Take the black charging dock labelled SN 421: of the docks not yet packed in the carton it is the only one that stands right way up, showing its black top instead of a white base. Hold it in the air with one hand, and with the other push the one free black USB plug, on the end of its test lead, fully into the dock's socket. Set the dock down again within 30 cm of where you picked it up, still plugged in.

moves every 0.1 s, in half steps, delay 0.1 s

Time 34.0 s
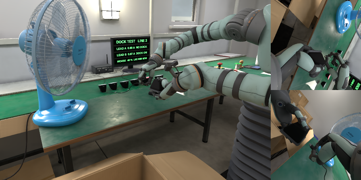C520 R508561431478595477430468437002t517528591i515548592m505538552e582513509 L520557420464495593530405506038t514485604i517435605m504435605e597534330

R518500486499498492500
R512502491
hold
hold
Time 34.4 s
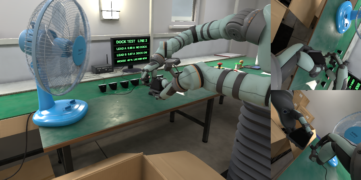C520 R511561428483595475428471436002t517528591i515548592m505538552e581512508 L520557420464495593530405506038t514485604i517435605m504435605e597534330

hold
R503500500
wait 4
R504500498500496500500
R502500497502492501500
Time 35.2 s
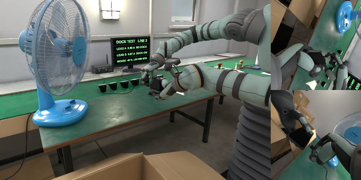C520 R511561428483595475428471436002t517528591i515548592m505538552e581512508 L520557420464495593530405506038t514485604i517435605m504435605e597534330

R502500497503484502500
R504500495505480504500
R504500495503484502500 Lt503461484
R505500496502488501500
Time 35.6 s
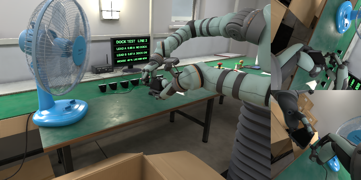C520 R511561428484596476436472428002t517528591i515548592m505538552e577503508 L520557420464495593530405506038t514485604i517435605m504435605e597534330

R504500498t499513493
hold
hold
hold
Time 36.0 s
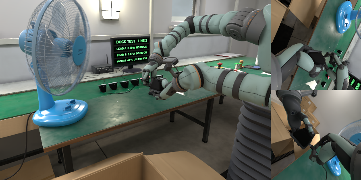C520 R511561427485596476440472425002t516528591i515548592m505538552e575499507 L520557420464495593530405506038t513485604i517435605m504435605e597534330

hold
R501502498
hold
hold
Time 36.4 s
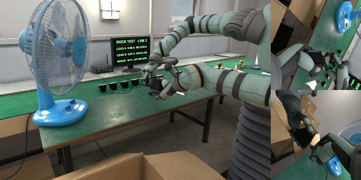C520 R511561427485596476440472425002t516528591i515548592m505538552e575499507 L520557420464495593530405506038t513485604i517435605m504435605e597534330

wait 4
R504500498
R504500495
R505500494
R506500495
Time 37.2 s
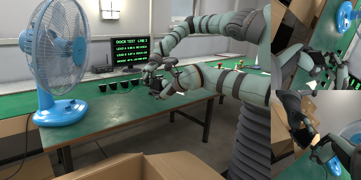C520 R511561427485596476440472425002t516528591i515548592m505538552e575500507 L520557420464495593530405506038t513485604i517435605m504435605e597534330

R506502495
R509502492
R509504492
R509504494
